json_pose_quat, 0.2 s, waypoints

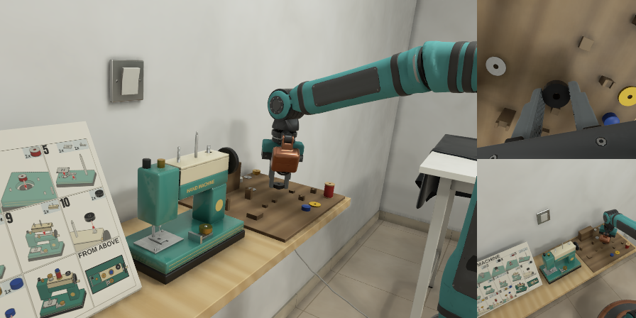R 563 -57 49, 0 0 -100, -77 -64 0, 31. Base. Camera -19 846 405, 61 -75 -27, -76 -65 7
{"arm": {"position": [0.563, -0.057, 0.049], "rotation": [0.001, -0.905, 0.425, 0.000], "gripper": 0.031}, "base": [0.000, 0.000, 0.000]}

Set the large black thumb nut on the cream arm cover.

{"arm": {"position": [0.561, -0.010, 0.093], "rotation": [0.001, -0.909, 0.417, 0.001], "gripper": 0.019}}
